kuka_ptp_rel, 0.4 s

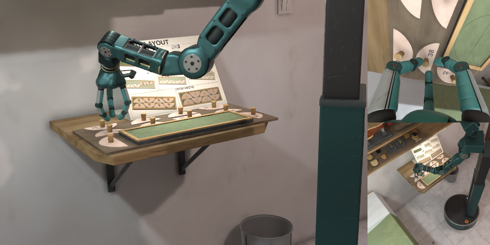R joints -3 31 77 -33 -85 -126, 585 -33 67, 0 0 -100, -57 82 1, 29, tips 0 -23 152, 20 11 153, -20 11 153. Torso joints 770. Base. Camera -154 1396 459, 32 -91 -26, -95 -32 -3

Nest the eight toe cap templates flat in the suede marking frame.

PTP_REL {A1 -0.69, A2 1.84, A3 -5.22, A4 -0.23, A5 2.71, A6 2.00}
